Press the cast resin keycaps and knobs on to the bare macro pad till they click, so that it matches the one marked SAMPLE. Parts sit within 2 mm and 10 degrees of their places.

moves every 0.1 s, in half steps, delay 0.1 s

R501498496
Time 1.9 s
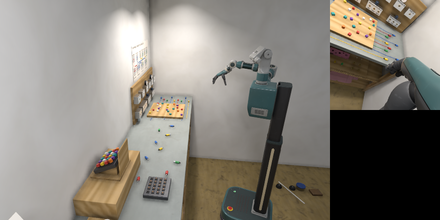C522 R633643770499600500411499545096t515488623i521606624m504606625r487607622l472604602e728603722

Rm500498500
Ri498500500m500481499r500489501l500498501
Ri496500500m500456485r500458494l502476507
Ri495500500m502445462r502437467l506446496
Rm502460456r503450448l507439468
Ri498500500l505462455
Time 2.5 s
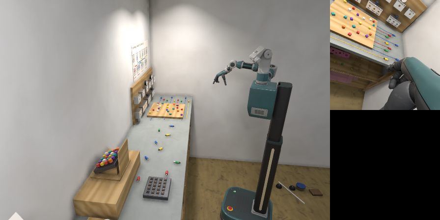C522 R633643770499600500411499545076t515488623i517605624m505552599r488550602l476562605e728602722

Rl501489465
Rm500499494l500500486
Rm500500495r500501495l501500495
R499492498l501501497
R499478498l500501497e500484500
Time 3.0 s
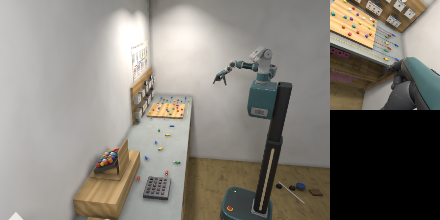C522 R633643770499600500411499545072t515488623i515605624m506543575r490540568l479538562e728602722

R501464498r500500499l500501499e500468500
R501454496e500460500
R501458496e500462500
R499470496e500462500
Re502478499
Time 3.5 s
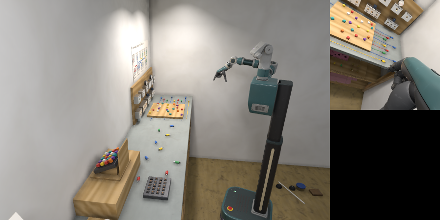C522 R633634770499600500411499545072t515488623i515606624m506543574r490540566l479539560e728595722

hold
R501500498
hold
hold
B501500502
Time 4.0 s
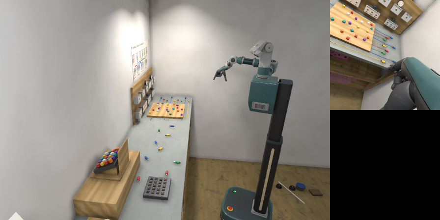C522 R633633770499600500411499545072t515488623i515606624m506543574r490540566l479539560e728592722

B504502508
B509505518
B516509529
B522513540
B526516550
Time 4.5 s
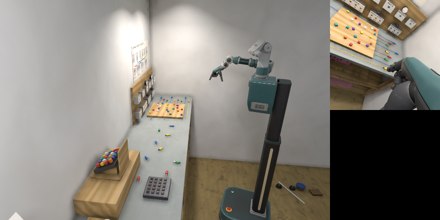C522 R620633767499600500408499540072t515488623i515606624m506543574r490540566l479539560e719592724

B530519559
B534521566
B537523572
B539525577
B541527580
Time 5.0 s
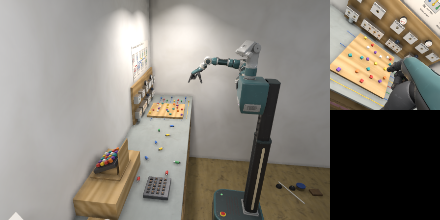C522 R564633747499600500402499517072t515488623i515606624m506543574r490540566l479539560e674592728

B542528582
B542527583
B541527582
B540526579
B538525574
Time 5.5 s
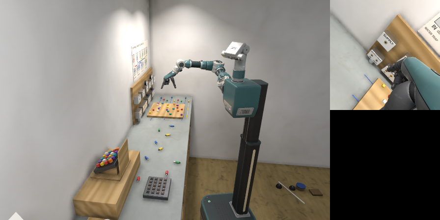C522 R502633703500600500401500488072t515488623i515606624m506543574r490540566l479539560e614592717

B535522569
B531520562
B528517555
B524514545
B519510536
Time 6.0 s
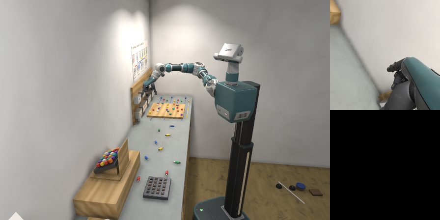C522 R466633657500600500406500465072t515488623i515606624m506543574r490540566l479539560e569592696

B513507525
B507504514
hold
hold
hold
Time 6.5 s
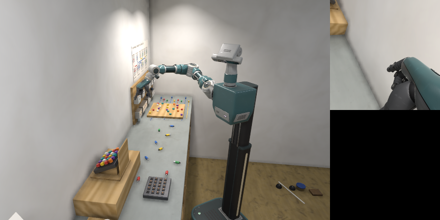C522 R458633644500600500409500459072t515488623i515606624m506543574r490540566l479539560e555592686

hold
hold
hold
hold
hold
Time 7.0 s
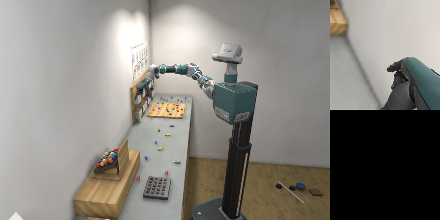C522 R458633644500600500409499459072t515488623i515606624m506543574r490540566l479539560e555592686

R512486513500506500500t500502501i500498501
R519476532500512500500t500507501i500493501
R535470559500518500500t500512501i500488501
R547476580500524500500t500514501i500489500
R556482597500528500500i500493499
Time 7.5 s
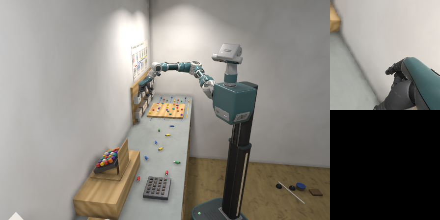C522 R462629653500600500405500468058t515496624i515594626m506543574r490540566l479539560e561588687

R557488600500530500500i500492500
R555492601500530500500t500503498i500488500
R555496599500530500500t500508499i500488500
R555500599502530499500t500511500i500489500
R555500601502530499500t500511500i500489500
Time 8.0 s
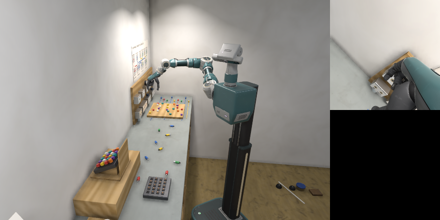C522 R477627679499600499400499495037t515509624i515579625m506543574r490540566l479539560e582580686

R555498601502528499500t500510500i500495500
R555498599499528498500t500509500i500495500
R553500600499530498500t500501500i500495499
R553500600502530499500t501509498i501485497m500500498r500500498l500500498
R553498600502530499500t500503500i499499500m501500500r500499500l500500499
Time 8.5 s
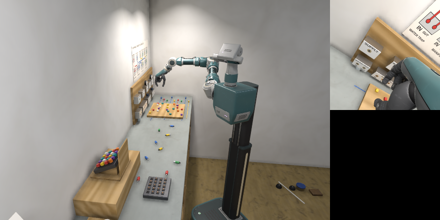C522 R491627706499600499402500522020t515521624i516568625m506543574r490540566l479539560e595578684

R555498599502528499500t500506499i500496499r500500499
R555500599502528499500t499499501i499507501m500500502r500500501l500500501
R553502600502530499500
R550516596502530499500
R546536589502530499500
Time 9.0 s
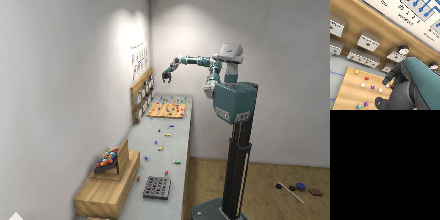C522 R506627733499600500412499547016t515525624i515568625m506543575r490540566l479539559e600579683

R540560578500530500500
R536576569500530500500
R530590556502528499500e478520512
R525598545502528499500
R520604534502530499500
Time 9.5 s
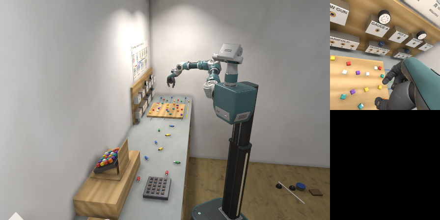C522 R516646753499600499427500568017t515524625i515569625m506543575r490540566l479539560e599584685

R516608529502530499500
R512612520501530498500
R508610514501528498500
R504596507502526499500
R502580501502522499500
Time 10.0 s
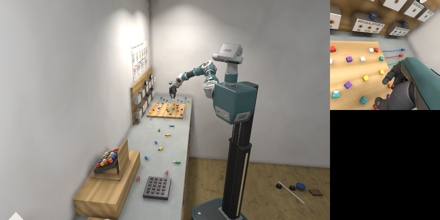C522 R520675760500600499447500585017t515524625i515569625m506543575r490540566l479539560e589589688

R501554498502514499500
R501532496502508499500
R501512496
hold
R499498496
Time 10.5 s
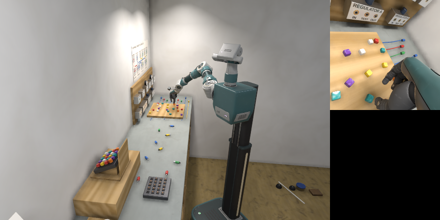C522 R520685761500600500455500589017t515524625i515569625m506543575r490540566l479539560e581591689

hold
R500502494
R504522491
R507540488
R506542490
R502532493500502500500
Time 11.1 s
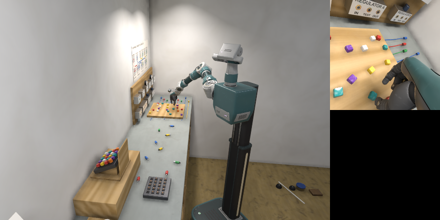C522 R521691760500600500455500589017t515524625i515569625m506543575r490540566l479539560e579592690

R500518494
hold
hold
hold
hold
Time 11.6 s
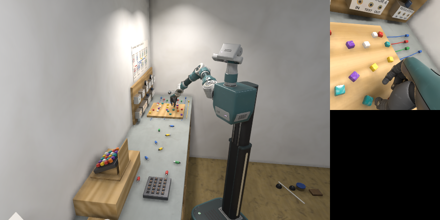C522 R521694760500600500456500590017t515524625i515569625m506543575r490540566l479539560e577594690

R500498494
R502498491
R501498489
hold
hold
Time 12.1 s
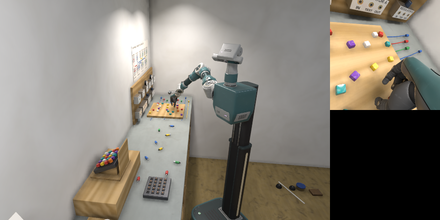C522 R521694759500600500456500590017t515524625i515569625m506543575r490540566l479539560e577594690

hold
R498486471500492500500
R495478445500486500500
R494484419500480500500
R491498407500478500500
